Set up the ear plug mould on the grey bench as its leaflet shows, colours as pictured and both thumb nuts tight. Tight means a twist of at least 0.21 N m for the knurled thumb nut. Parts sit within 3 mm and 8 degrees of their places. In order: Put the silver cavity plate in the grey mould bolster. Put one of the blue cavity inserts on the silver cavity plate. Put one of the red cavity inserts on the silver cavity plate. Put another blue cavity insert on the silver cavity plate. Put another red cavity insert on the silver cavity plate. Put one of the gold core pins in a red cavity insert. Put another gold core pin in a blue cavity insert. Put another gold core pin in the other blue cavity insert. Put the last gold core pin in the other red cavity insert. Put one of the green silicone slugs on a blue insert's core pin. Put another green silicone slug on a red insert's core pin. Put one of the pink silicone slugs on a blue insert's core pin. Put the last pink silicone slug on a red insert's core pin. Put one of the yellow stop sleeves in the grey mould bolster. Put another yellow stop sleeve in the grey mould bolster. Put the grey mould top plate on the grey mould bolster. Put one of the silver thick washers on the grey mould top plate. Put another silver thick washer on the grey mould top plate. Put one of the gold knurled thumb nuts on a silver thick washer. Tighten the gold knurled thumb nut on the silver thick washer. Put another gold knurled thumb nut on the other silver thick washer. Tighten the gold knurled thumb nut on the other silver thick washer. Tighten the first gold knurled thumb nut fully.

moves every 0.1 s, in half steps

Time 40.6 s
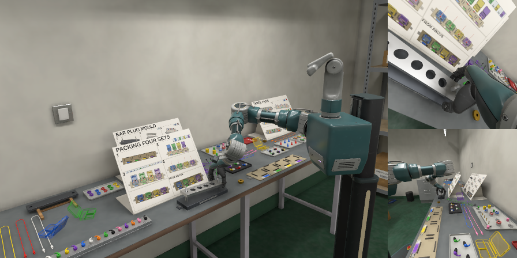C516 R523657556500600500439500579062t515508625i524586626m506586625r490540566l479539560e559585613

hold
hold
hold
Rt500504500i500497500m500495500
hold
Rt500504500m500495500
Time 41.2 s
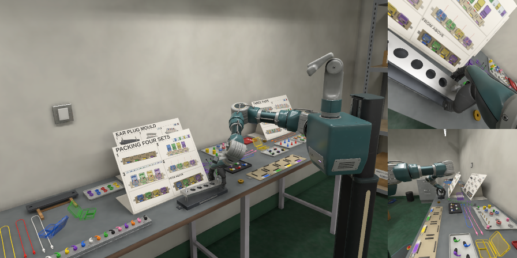C516 R523657556500600500439500579056t515511625i524583626m506582626r490540566l479539560e559585613

Rt500504500i500497500m500499500
Rt500504500i500497500
Rt500504500i500496500
Rt500504500i500501500
Rt500504500
Rt500504500
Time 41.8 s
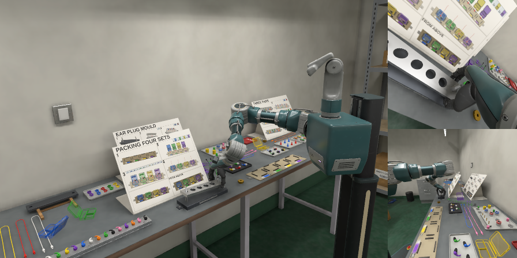C516 R523657556500600500439500579050t515517625i524583626m506583626r490540566l479539560e559585613

Rt500505499i499497499m500496499
Rt501518496i499489499m500489498r500500497l500500498
Rt502531491i499483497m500482495
Rt503533489i499482497m500481495r500500497l501500497
R502496499t503534489i498481497m499480495r500500497l501501497
R501494497t503534489r500500497
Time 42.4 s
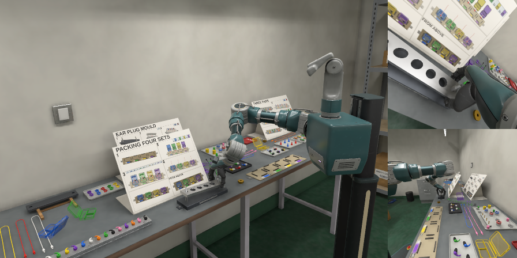C516 R523657556500600500439500579046t515520624i524580625m506581625r490540562l479539557e559585613

R501490497r500500497l500500498
R502488499i499482497r500500497l500500498
R502486499
R504484498r500501497l500501498
R503482496
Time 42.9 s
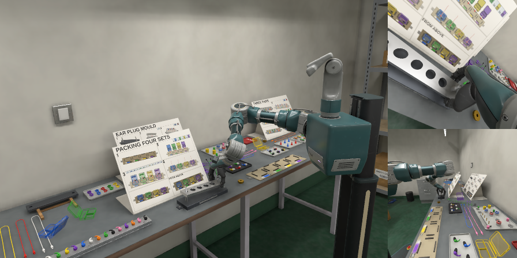C516 R523657556501600500439500579046t515519624i524580625m506580626r491540558l479540553e559585613

R501480497
R501478497r499501499l500501498
R503478496
hold
Rt503535488r500502499
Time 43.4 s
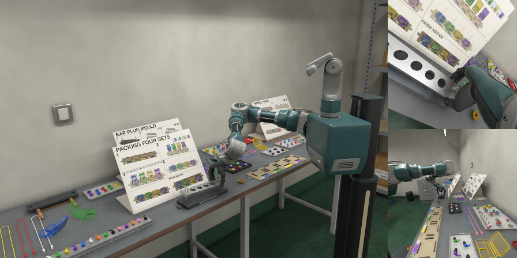C516 R523655556500600500439500579046t515519625i524580625m506580626r490542556l478542551e559584613

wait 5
R502492499t501518496i499491499m500490498
R502496499t501500500i500499500m500499500e501494502
R504498498t500499500i500501500m500501500
R503502496t500499500i500502500m500502500
R504508498499500498500t500499500i500502500m500502500
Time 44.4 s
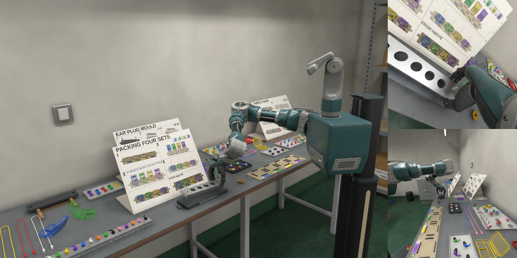C516 R523655556499600500439500579050t515517625i524582626m506582626r490543556l478542551e559583613

Rt500498500i500502500m500502500
R502506499t500491500i500506500m500506500r500498504l500499503
R502508499t500493500i500505500m500504499r500499503
R502510499t500496500i500502500m501501499r500498507l501498506
R504512498i500498500m501497500r500500504l500499504
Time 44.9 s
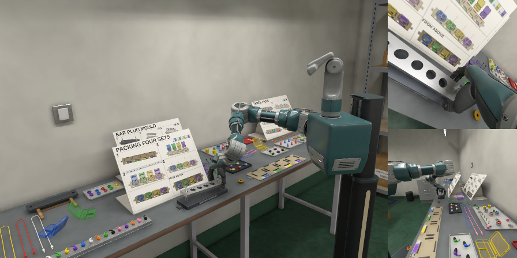C516 R523657556500600500439500579062t515510625i524588626m506587625r490542560l478540554e559585613

R504510498i500496500m500497500r500500504l500500502
R504510498r500500502l500500502
R502506499r500500502
R502506499m500499500
Rr500499501l501500501
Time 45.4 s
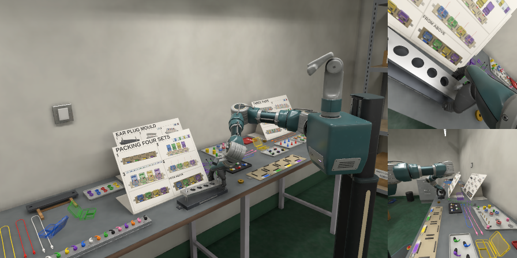C516 R523659556500600500439501579059t515510625i524584626m506584625r490541564l478539558e559586613

Rr500499501l501500501
Rr500499501
Rl500500501
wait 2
Rt500502500i500497500m500497500
Rt500504500i500495500m500495500
Rt500504500i500495500m500495500
Rt500504500i500495500m500495500
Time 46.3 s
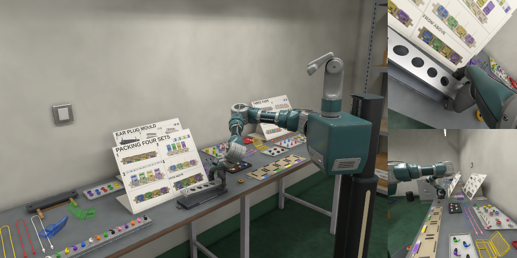C516 R523659556500600500439501579051t515513625i524579626m506579626r490540566l479539560e559586613

Rt500504500i500495500m500495500
Rt500504500i500494500m500495500
Rt500504500i499500500m500495500
Rt500505500i500501500m500494500
Rt500505500m500500499
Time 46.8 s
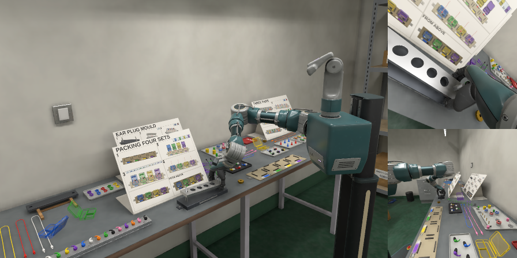C516 R523660556500600500439501579041t515518625i524577626m506573626r490540566l479539560e559586613

Rt500501499i500498499m500499499
Rt500513497i499491498m500492497r500500499l500500499
Rt502526493i499485497m500485495r500500497l500500497
Rt503534489i498482497m500482494l501500497
R501492497m499486495r500500497
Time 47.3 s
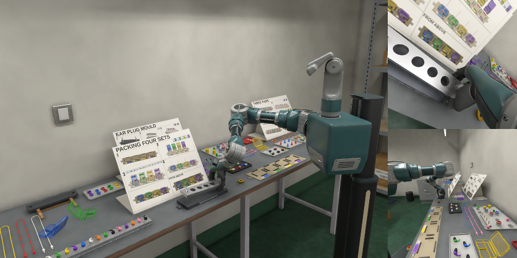C516 R524660556501600499439501579032t516522624i524573624m506567624r490540563l479539557e559586613

R501488497t503534489i498484497m499487496r500500497l501501498
R502484499t503533488l500500498
R502482499t503534488r500500497l500500498
R502480499r500500497l500500498
R502476499i499483496m500486494l500501498
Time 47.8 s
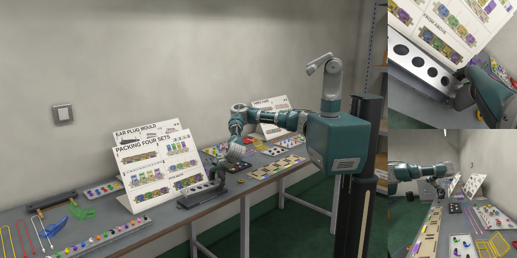C516 R523660556501600499439502579033t515522624i523573625m506568624r490540559l479540554e559586613

R502474499
R502472499r500501498l500501498
R501468497
R501466497
R501464497r499501499l500501499
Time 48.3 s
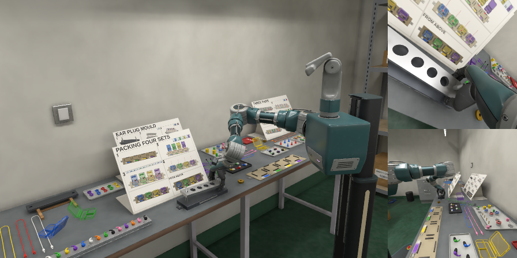C516 R524659556502600498439503579033t516522624i524573625m507568624r491541557l478541551e559586613

R501460497
R501458497
R501456497r500502499
hold
hold
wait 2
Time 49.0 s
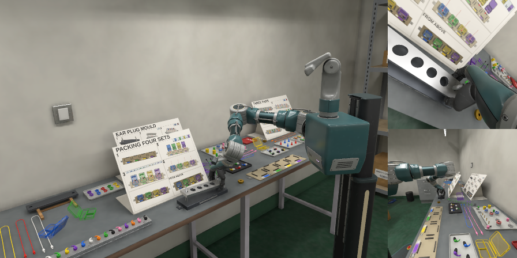C516 R524659556503600498439504579035t516521625i524574625m507569625r490543555l478542551e560586614

hold
R501458497503500505500
R501460497499500503500
R501462497496500502500
R501464497496500500500
R501464497496500500500
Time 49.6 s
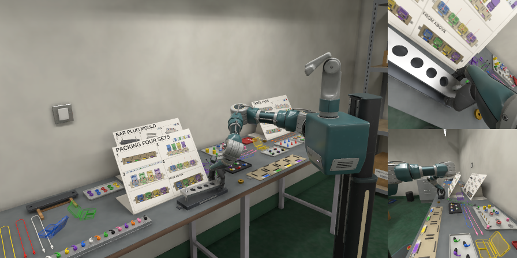C516 R524659556506600493440509579035t516521625i525574625m507569625r490543555l478542551e561586616

R499466498497500499500
R499466498498500501500e504482503
R501468497498500501500
R501468497499500503500
hold
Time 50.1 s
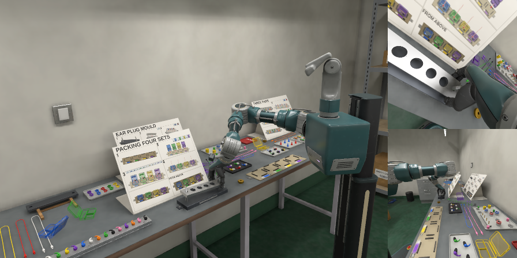C516 R524658556509599489440515579034t516522625i525574625m507569625r490543555l478542551e562586617

hold
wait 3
R501476497t501518495i499491498m499492497
R501484497t501500500i500499500m500499500
R501492497t500499500i500501500m500501500
R501498497506500504500t500499500i500501500
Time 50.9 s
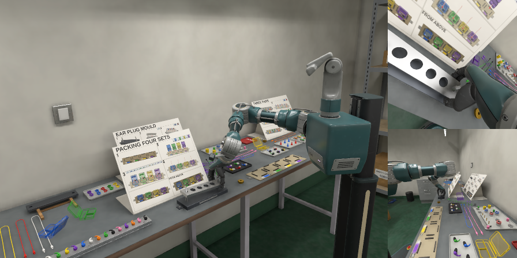C516 R524658556508599489440514579041t516519625i525577626m507573627r490543555l478542551e562586617

R503502496509500504500t500499500i500501500m500500499
R503502496510500506500t500499500i500501500m500500499
R504500498510500506500t500492500i499507500m500507499r500498504l500499503
R504500498510498506500t500489499i499513499m499513498r500499503
R504500498510500506500t500492499i499511499m499514498r500498507l501498506
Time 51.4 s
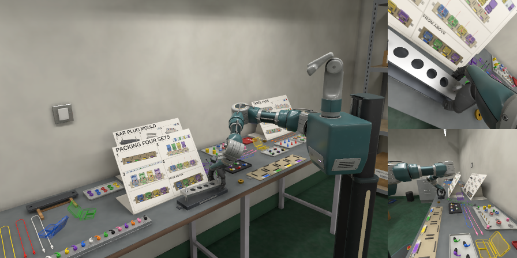C516 R523658556503600496439505579059t515510624i524587625m507583625r490542559l478541553e560586614

R504498498510500506500i500503500m499508499r500499504l500499503
R504492498i500497500m500500501l500500503
R504484498i500495501m500497501r500500502l500500502
R504476500t500501500i500496500
R504472498r500500502
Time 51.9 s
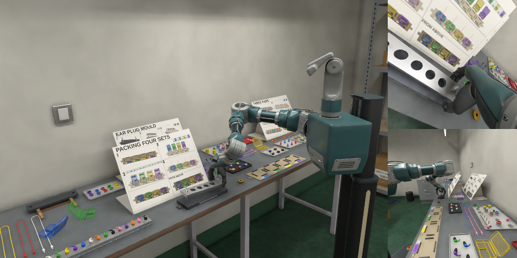C516 R524655556500600499439501579061t515509624i524585625m506585625r490541564l478540558e559585613

R502472499m500499500r500500502l501500501
R501476497e502482499
R502484499r500500502
Rl500499501
hold
hold
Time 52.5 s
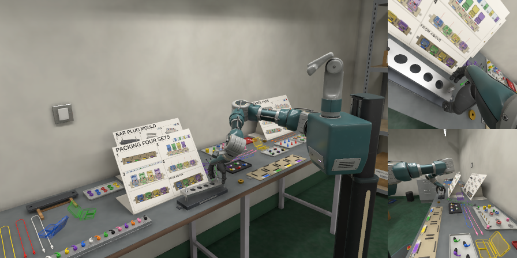C516 R523651556500600499439501579059t515509624i524584625m506584625r490541566l479539559e560582613

hold
R485496483501500502500t500504500i500497500m500497500
R464494469t500509500i500491500m500491500
R443492452t500513500i500488500m500488500
R433490446t500512500i500488500m500488500
